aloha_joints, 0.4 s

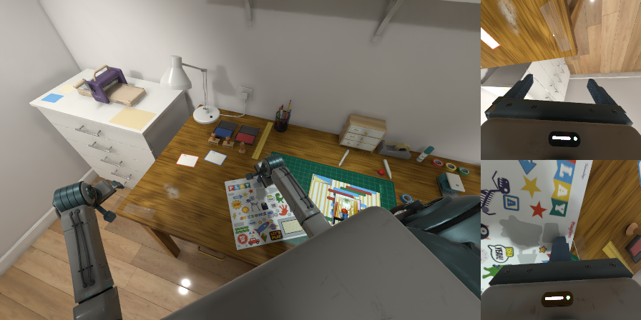R joints 9 14 80 16 -69 -95, 582 -357 17, 34 1 -94, 94 3 34, 0. L joints 17 0 95 0 -80 -157, 662 239 177, 52 0 -85, -33 92 -20, 110. Torso joints 880. Head -26 50. Camera 123 -34 836, 57 -28 -77, -43 -90 0
[0.295, -0.003, 1.649, -0.003, -1.396, -2.746, 1.00, 0.151, 0.246, 1.397, 0.271, -1.206, -1.652, 0.00, 0.880, -0.449, 0.878]

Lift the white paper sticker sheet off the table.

[0.299, -0.004, 1.643, -0.004, -1.395, -2.746, 1.00, 0.156, 0.242, 1.377, 0.269, -1.192, -1.657, 0.00, 0.880, -0.450, 0.878]
